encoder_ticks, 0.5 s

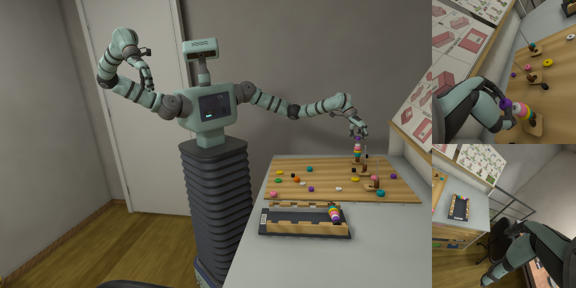R joints 40 127 -9 101 149 -91 42, 339 -421 513, 0 0 -100, 100 0 0, 81, tips 13 -10 103, 18 89 104, 3 90 105. L joints 36 47 -1 70 72 -85 21, 572 464 137, -1 0 -100, -100 1 1, 10, tips 15 -23 91, 15 -53 92, 5 -38 53. Torso joints 399. Base. Camera 1289 -704 565, -84 47 -29, 52 85 -13
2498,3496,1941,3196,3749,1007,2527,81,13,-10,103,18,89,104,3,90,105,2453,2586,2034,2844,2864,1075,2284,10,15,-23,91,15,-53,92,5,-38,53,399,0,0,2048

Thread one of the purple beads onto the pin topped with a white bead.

2498,3496,1942,3196,3749,1007,2528,81,13,-10,103,18,89,104,3,90,105,2441,2574,2030,2830,2845,1111,2261,14,15,-20,91,15,-57,92,5,-38,53,399,0,0,2048
